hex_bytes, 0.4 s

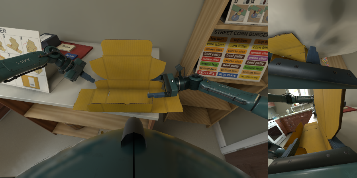R 73 398 347, -99 16 0, 0 1 100, 94. L -232 433 427, 62 78 2, 33 -29 90, 0. Base. Head 0 50. Camera 472, 0 77 64, 100 0 0

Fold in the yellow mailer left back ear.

80080080080080080025A7B37FC83E7E8809825FFF800800800800800
